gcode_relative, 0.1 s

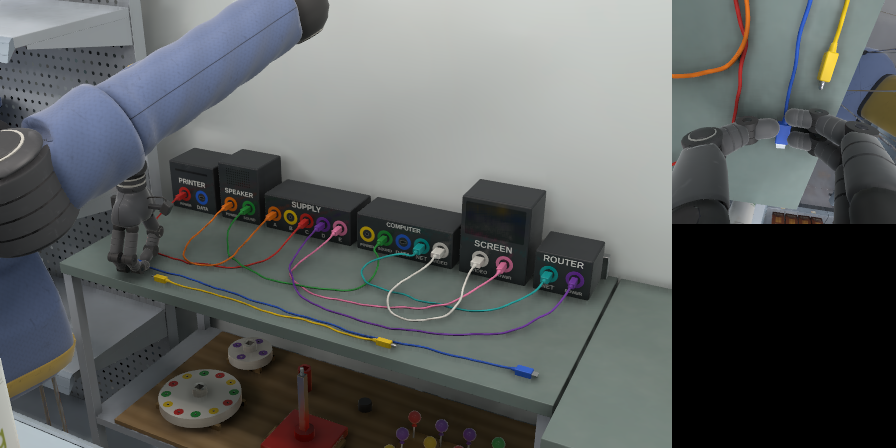R 515 154 4, 0 1 -100, -94 -35 -1, 7, tips 0 -17 159, 15 10 159, -15 15 160. Base. Camera -396 -1181 824, 68 60 -42, 65 -76 -2

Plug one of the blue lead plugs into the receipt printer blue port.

G91 G1 X0.0 Y-0.3 Z3.5 A0.0 B0.0 C0.0 S0.0
